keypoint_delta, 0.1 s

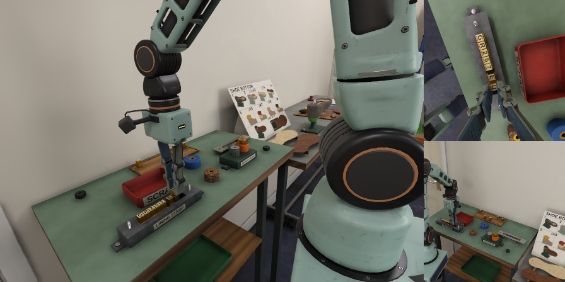R -101 277 438, 0 100 0, -75 0 67, 12. Base. Camera 343, -2 36 93, 100 5 0

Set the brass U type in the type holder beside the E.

R500505500491500508509500492 B500500500
